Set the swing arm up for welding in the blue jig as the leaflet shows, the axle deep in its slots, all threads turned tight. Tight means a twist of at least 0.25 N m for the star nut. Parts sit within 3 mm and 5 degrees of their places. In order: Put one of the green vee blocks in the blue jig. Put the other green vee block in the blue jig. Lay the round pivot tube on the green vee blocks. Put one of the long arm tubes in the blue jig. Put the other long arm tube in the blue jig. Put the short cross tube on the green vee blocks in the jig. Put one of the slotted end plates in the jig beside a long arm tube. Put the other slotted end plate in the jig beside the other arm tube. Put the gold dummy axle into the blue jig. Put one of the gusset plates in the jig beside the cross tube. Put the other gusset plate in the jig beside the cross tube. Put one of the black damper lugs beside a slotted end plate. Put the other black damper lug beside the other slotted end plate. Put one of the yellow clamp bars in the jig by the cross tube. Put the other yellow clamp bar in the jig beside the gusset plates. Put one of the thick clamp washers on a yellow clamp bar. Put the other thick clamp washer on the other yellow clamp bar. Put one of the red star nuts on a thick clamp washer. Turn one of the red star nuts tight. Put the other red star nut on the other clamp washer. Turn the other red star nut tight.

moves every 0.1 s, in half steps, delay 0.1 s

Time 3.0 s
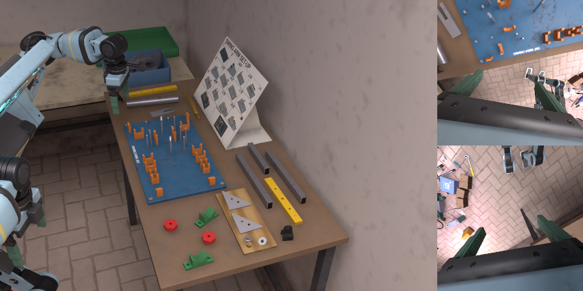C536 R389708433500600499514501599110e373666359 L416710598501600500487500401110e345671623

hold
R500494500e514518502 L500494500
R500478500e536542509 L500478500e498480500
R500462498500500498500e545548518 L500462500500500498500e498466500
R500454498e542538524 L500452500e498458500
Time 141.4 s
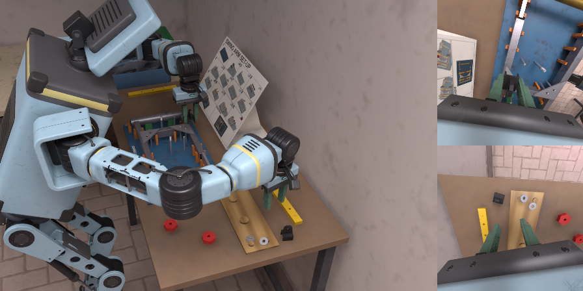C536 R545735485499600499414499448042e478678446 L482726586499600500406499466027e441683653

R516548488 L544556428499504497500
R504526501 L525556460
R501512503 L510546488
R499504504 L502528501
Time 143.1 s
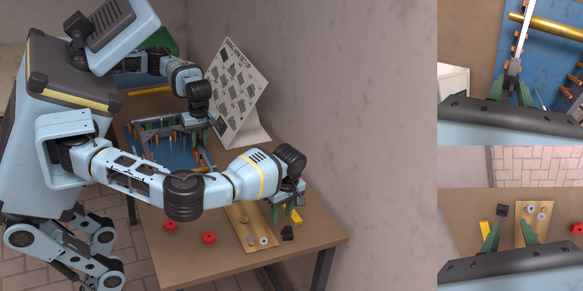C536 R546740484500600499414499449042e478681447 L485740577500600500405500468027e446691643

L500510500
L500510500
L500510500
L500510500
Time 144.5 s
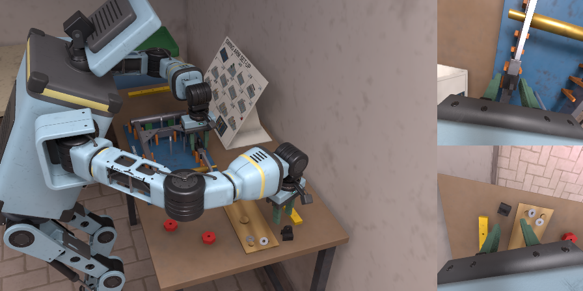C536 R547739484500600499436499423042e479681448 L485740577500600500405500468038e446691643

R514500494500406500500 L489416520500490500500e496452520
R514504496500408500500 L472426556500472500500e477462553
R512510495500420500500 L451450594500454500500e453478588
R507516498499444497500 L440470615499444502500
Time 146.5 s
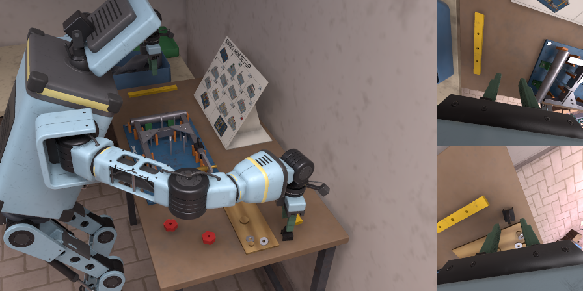C536 R550743482499600498510498401042e481683451 L438715668500600500534500406038e368680695

hold
R500502500
R502516501
R504532501500502500500
R503552503
R503562503501502498500
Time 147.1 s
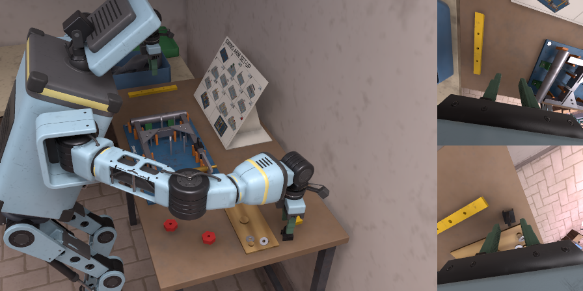C536 R551748482499600498509498400042e481685452 L438715668500600500534500406038e368680695

R502554501
R501534498
R500516500
hold
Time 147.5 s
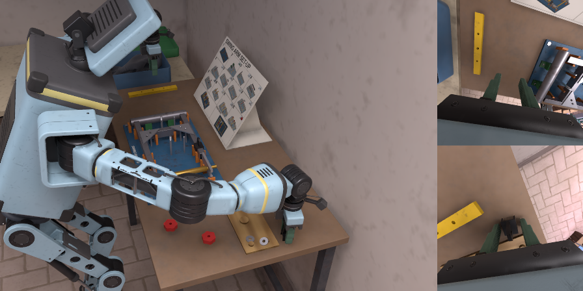C536 R551758482500600499509499400042e481689453 L438715668500600500534500406038e368680695

hold
R500498500500500500460
R501498498500500500460
R500500500500500500460
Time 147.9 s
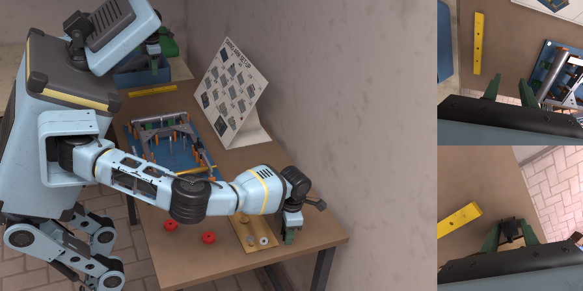C536 R551758483500600499509499400028e481689453 L438715668500600500534500406038e368680695

hold
R500500500
hold
hold
R500484500 L498508512
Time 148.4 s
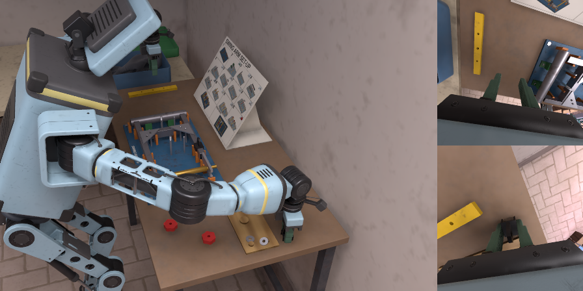C536 R551758483500600499509499400027e481689453 L438715668500600500534500406038e368680695

R500464500 L495518528
R497430503500498500500 L487536553
R488404511500494500500 L483550574
R469390524500486500500e490448478 L480560588
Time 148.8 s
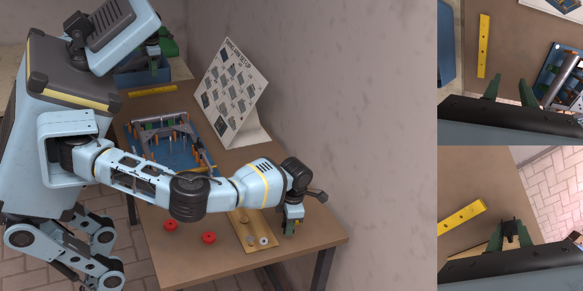C536 R550744484501600499511499401027e480684451 L436722678500600500534500406038e362681694

R446396537500476500500 L481566593
R422420555499464502500 L482566589
R403450568499454502500 L483562579
R394476575499450502500 L489550553
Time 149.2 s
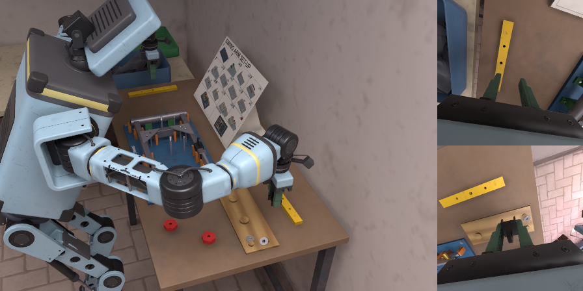C536 R535727495501600499535498406027e477676445 L432736697500600500534500406038e355681693

R390492576499448502500 L496536526
R387500577499448502500 L499520508
R389502578499448502500e506496508 L499508502
R388504580501448503500e512490521 L500504500
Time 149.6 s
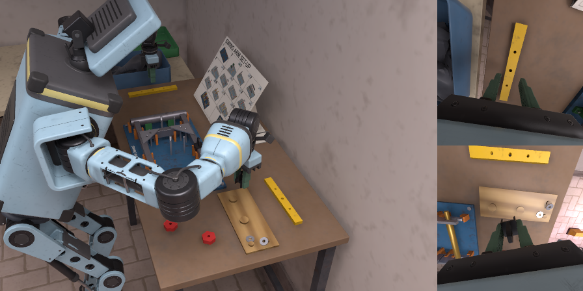C536 R512726511501600498567498426027e476676444 L431741701500600500534500406038e355682693

R388504580501448504500e519494531
R386502579499448502500
R386504579499448502500 L500502500500498500500
R388502580501448503500 L500498500
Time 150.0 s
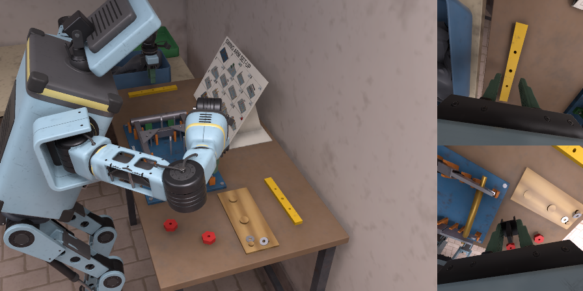C536 R485726530501600498592498461027e481675452 L431741701500600500535500406038e355682693

R388502580501448504500
R386502579501448503500e535490595
R389502578501448503500
R389506578499448502500
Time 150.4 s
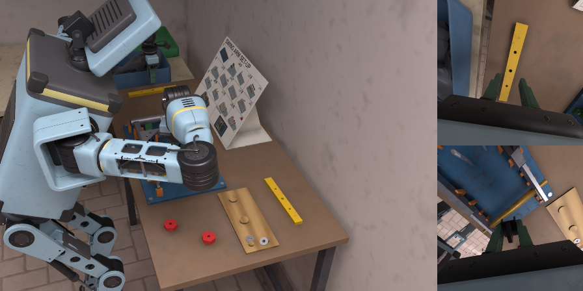C536 R462727547500600499600500499027e488673472 L431741701500600500535500406038e355682693

R390514576499448502500
R401534567501454503500
R419552556501464503500
R452554533502478501500e496530564
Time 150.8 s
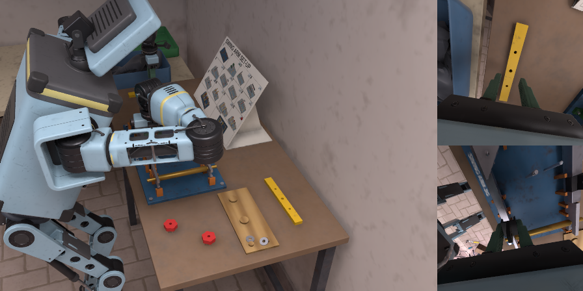C536 R444733559500600498596500527027e490677499 L431741701500600500535500406038e355682693

R481546513e499524523
R497530503e499516504
R502514501
R502504501
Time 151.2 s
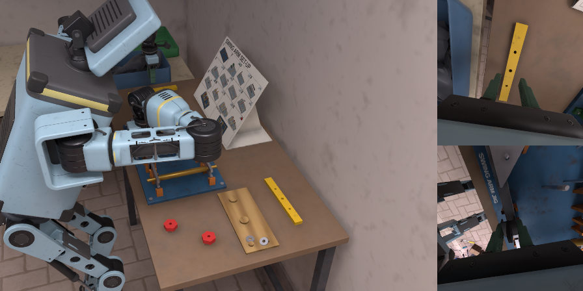C536 R442740561500600499595500531027e490680502 L431741701500600500535500406038e355682693

hold
hold
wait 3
R503500503500498500500
R507502504
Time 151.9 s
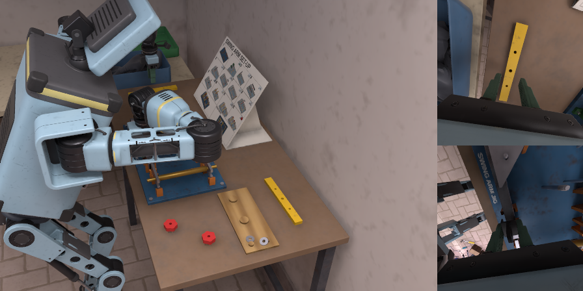C536 R442740561500600499595500531027e490681502 L431741701500600500535500406038e355682693

R505506504
R502508501
R498510499
R498510499
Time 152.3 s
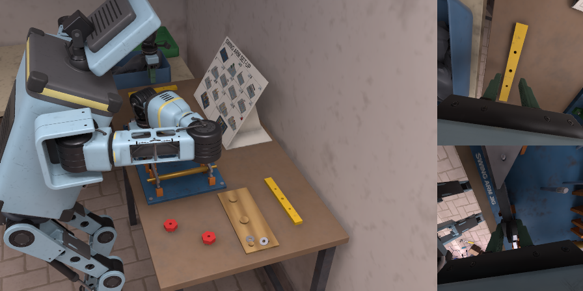C536 R442742562500600499595500532027e490682502 L431741701500600500535500406038e355682693

R500510500
R500510500
R500510500
R502510501
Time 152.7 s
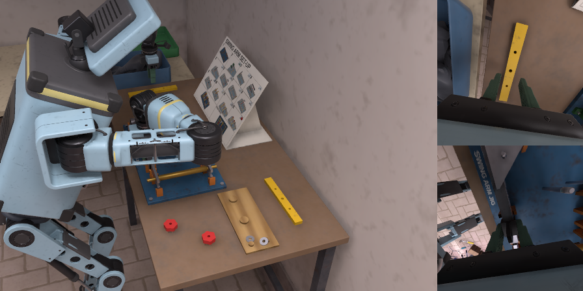C536 R442744561500600499595500532027e490683502 L431741701500600500535500406038e355682693

hold
R500502500
hold
hold
R500502500499500502511 L500518500
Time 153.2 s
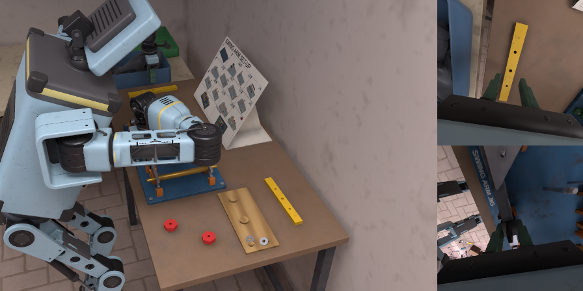C536 R442745562500600499595500532029e490684502 L431742701500600500535500406038e355682693

R500500500 L501536498
R500486500500500500500 L503554499
R500466500 L502562501
R500440500 L500554500
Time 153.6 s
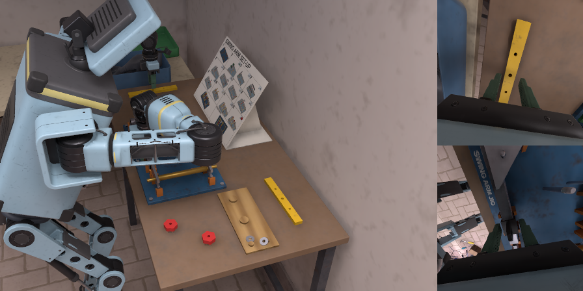C536 R442740562500600499595501531038e490682501 L431753701500600500535500406038e356684694

R500422500 L500536500
R500428500 L500516500
R500450500
R500474500
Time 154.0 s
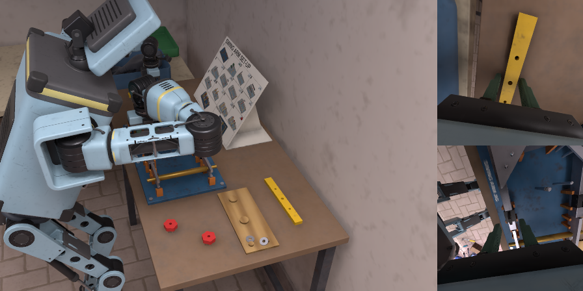C536 R442728562500600499595500531038e490674501 L431757701500600500535500406038e357685694

hold
hold
L500500500500500500462
hold
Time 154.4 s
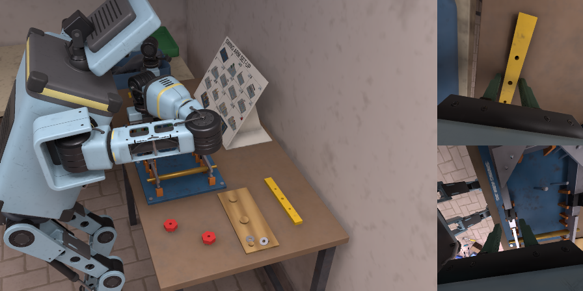C536 R442727562500600499595501531038e490673501 L431757700500600500535500406033e357685694

hold
hold
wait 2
R512500495500508500500e499492489 L500486500
R528500492500520500500 L500466500
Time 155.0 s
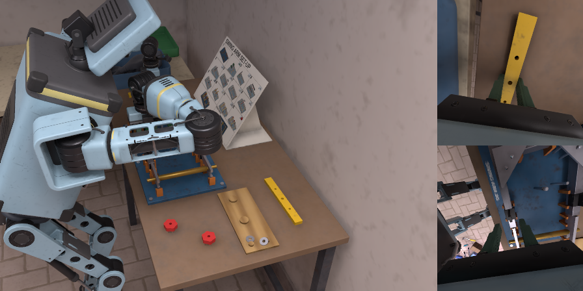C536 R443727561500600499596501529038e490672500 L431756700500600500535500406026e357684694

R550500482500540500500 L503434497
R572500473500558500500 L505406491
R597500466500576500500 L509390471
R613500463500590500500 L513392447500502500500
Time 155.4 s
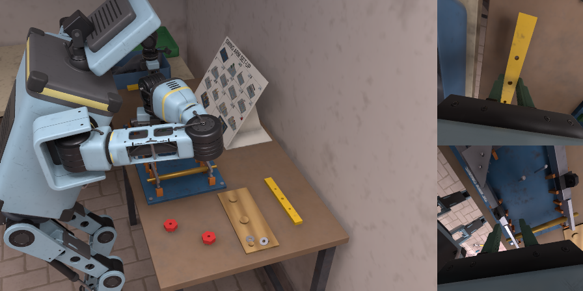C536 R455727557500600499600500497038e490673486 L432742699500600500535500406026e355682694

R622498459498598499500e491496417 L518412418
R625498458498598499500e488494431 L523438396e537494508
R625498458499600497500e488498439 L525466382
R625498458499600497500e489502455 L527482376500502500500
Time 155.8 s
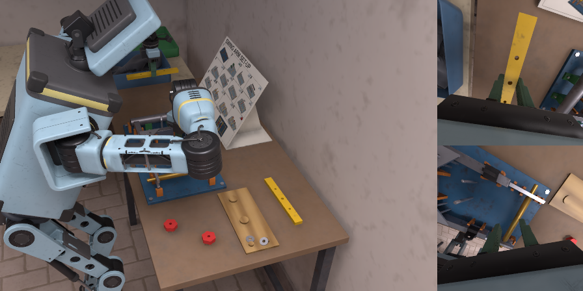C536 R481727549499600499573500431038e488673471 L436726681500600501534500406026e362681694

R625498458501598498500e490500465 L526494372
R625500458500598500500e493498477 L528498374
R625500458498600499500 L528498374498502499500
R625500458499600497500 L526498374
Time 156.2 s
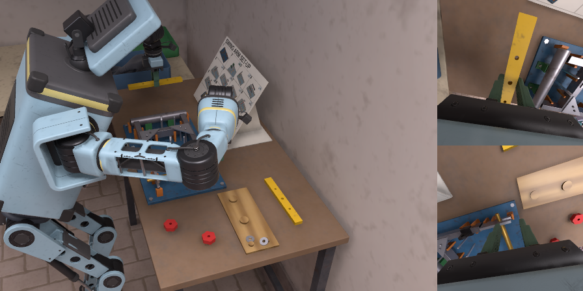C536 R508726539499600499507499400038e486673466 L442725654500600501533501406026e380682694

R624500460499598497500 L526498374
R624502460498598499500 L526502374
R620512461500594500500 L525508382499502502500e618504454
R615524463501590498500 L524512392e606504450
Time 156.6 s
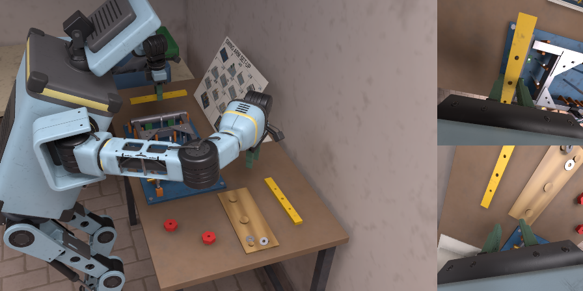C536 R535727530499600499438498422038e488674471 L447725627500600500533500406026e405684687

R595544472499576497500 L515520427498502499500e567510463
R572562479499558497500 L507528464e526516483
R541562490499534497500 L501522492e503512499
R517550499 L500508500
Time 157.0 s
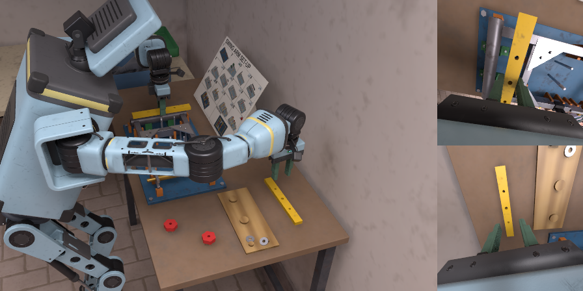C536 R554738523499600499407499464038e490680480 L450731614500600500532500405026e414687682

R503532503501502498500 L498500499
R501514503
L500498500
R499502502
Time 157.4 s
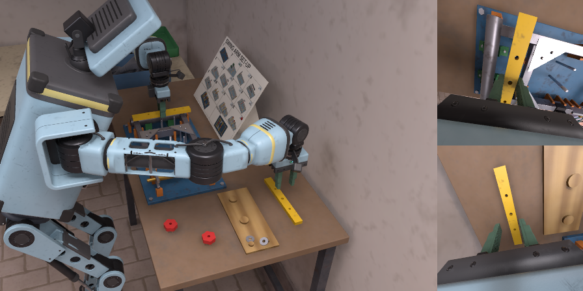C536 R554742523500600499406500466038e490682481 L450732614500600500532500405026e414687682

L500498500
hold
hold
hold
L496498499
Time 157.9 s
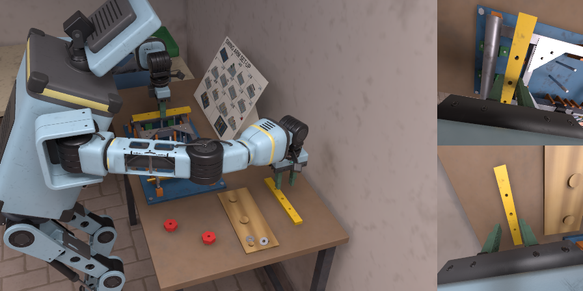C536 R554743523500600499406500465038e490682481 L450732614500600500532500405026e414687682

L494500498
L496504499
L498506499
L500506500
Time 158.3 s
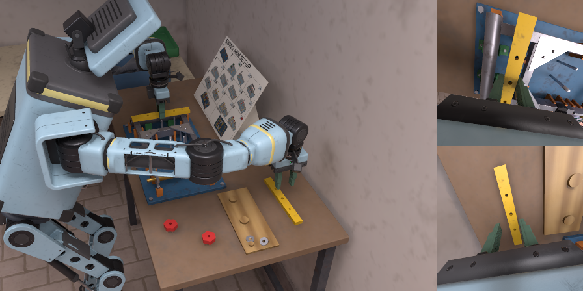C536 R554743523500600499406500465038e490682481 L449733614500600500532500405026e413688682

L500506500
L500506500
L500508500
L500508500
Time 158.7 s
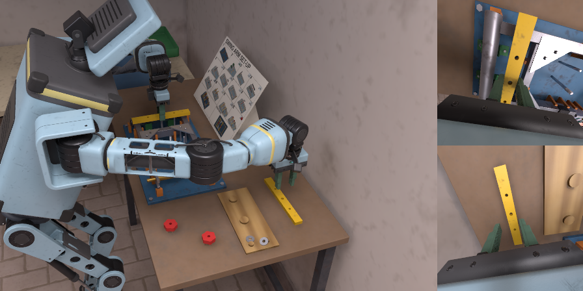C536 R554743523500600499406500465038e490682481 L449735614500600500532500405026e413689682

L500506500
L500506500
L500508500
L498508499
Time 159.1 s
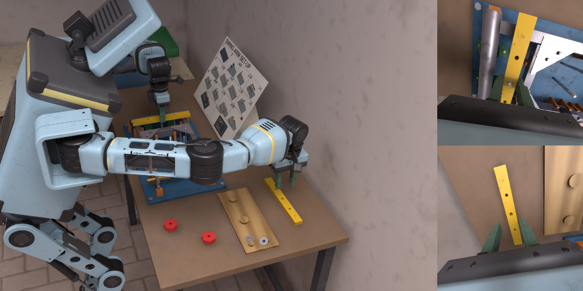C536 R554743523500600499406500465038e490682481 L449737614500600500532500405026e413690682

L498506499
L500506500
L500506500
L500506500
